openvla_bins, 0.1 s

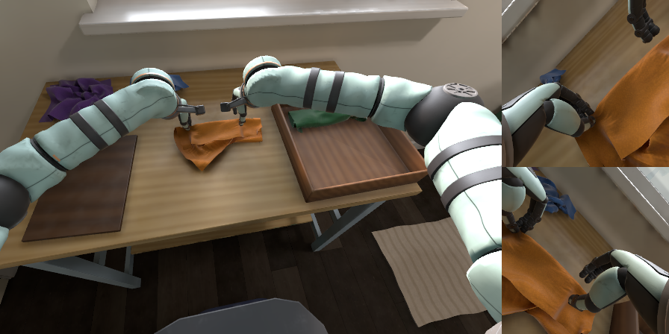R -32 -140 617, -12 56 82, -27 -81 51, 32, tips 12 17 104, 18 62 105, 3 62 106. L -178 -113 626, 5 60 80, 15 79 -60, 0, tips 13 -37 102, 18 -48 104, 4 -46 103. Base. Camera 492, 5 -54 -84

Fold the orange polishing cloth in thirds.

126 129 127 129 125 120 114 128 127 128 128 129 128 128 130 128 128 128 128 128 128 128 0 128 128 128 128 128 128 128 128 128 128 128 128
